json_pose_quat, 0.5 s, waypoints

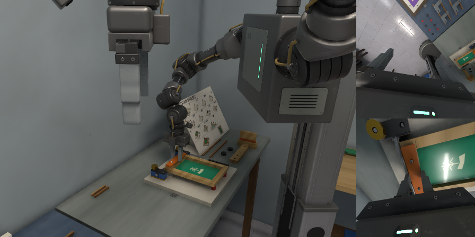R 353 -288 78, 0 0 -100, -86 52 0, 27. L 428 477 587, 0 0 -100, 0 -100 0, 110. Base. Camera 381 856 703, -3 -93 -36, -100 2 2
{"right": {"position": [0.353, -0.288, 0.078], "rotation": [0.002, 0.492, -0.871, 0.001], "gripper": 0.027}, "left": {"position": [0.428, 0.477, 0.587], "rotation": [0.000, 1.000, 0.000, 0.000], "gripper": 0.110}, "base": [0.000, 0.000, 0.000]}

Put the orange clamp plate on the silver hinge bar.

{"right": {"position": [0.354, -0.288, 0.074], "rotation": [0.001, 0.492, -0.871, 0.001], "gripper": 0.042}, "left": {"position": [0.427, 0.477, 0.587]}}
